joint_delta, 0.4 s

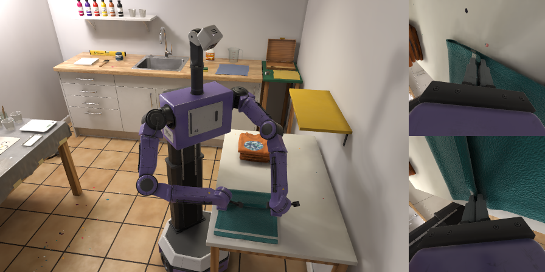R joints 35 30 109 95 54 92 -23, 313 -9 26, -46 40 -79, 59 -52 -61, 6. L joints 82 0 35 46 -23 -102 -63, 481 185 26, -47 41 -79, 59 -52 -62, 10. Torso joints 834. Base. Camera 1148 -656 1094, -72 46 -53, 54 84 0

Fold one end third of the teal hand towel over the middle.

R499502499511497500510515 L517512498536494513505512 B500500500
